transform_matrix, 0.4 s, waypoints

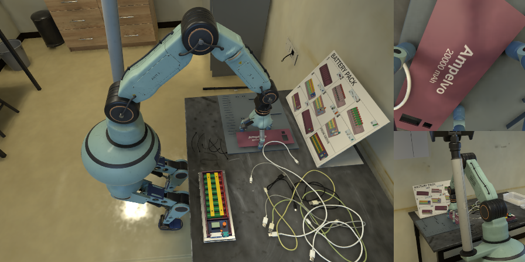R 484 4 22, 0 0 -100, 2 100 0, 118, tips 0 -65 147, 59 34 147, -59 33 147. Base. Camera 213 -659 880, 1 64 -77, 100 -6 -5
matrix: -1.000 0.016 -0.001 0.484 0.016 1.000 -0.004 0.004 0.001 -0.004 -1.000 0.022; gripper: 0.118; thumb: 0.000 -0.065 0.147; index: 0.059 0.034 0.147; middle: -0.059 0.033 0.147
base: 0.000 0.000 0.000

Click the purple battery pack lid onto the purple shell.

matrix: -1.000 0.013 0.010 0.484 0.013 1.000 -0.007 0.004 -0.010 -0.007 -1.000 0.022; gripper: 0.099; thumb: 0.000 -0.061 0.148; index: 0.050 0.028 0.148; middle: -0.049 0.027 0.148
